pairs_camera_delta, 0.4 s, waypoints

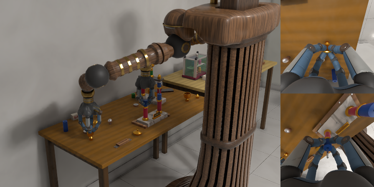R 33 54 2198, 0 93 36, 75 24 -62, 24, tips 0 -20 179, 23 0 179, 0 23 179, -21 0 179. L -298 214 2024, 1 93 36, -2 36 -93, 15, tips 0 18 179, 17 0 179, 0 -17 178, -16 -1 179. Base. Camera 1713, -1 -93 -36

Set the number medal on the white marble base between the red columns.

R: position x=+0 y=+0 z=+0 rotation rx=+0.0 ry=+0.3 rz=+0.0 grip=-15 thumb thumb_x=+0 thumb_y=+2 thumb_z=-1 index index_x=-2 index_y=+0 index_z=-1 middle middle_x=+0 middle_y=-2 middle_z=-1 ring ring_x=+2 ring_y=+0 ring_z=-1 | L: position x=+0 y=-3 z=-1 rotation rx=+0.0 ry=+0.6 rz=-0.2 grip=-13 thumb thumb_x=+0 thumb_y=-3 thumb_z=+0 index index_x=-5 index_y=+0 index_z=-2 middle middle_x=+0 middle_y=+4 middle_z=-2 ring ring_x=+5 ring_y=+1 ring_z=-3 | base forward=+0 left=+0 turn_left=+0.0
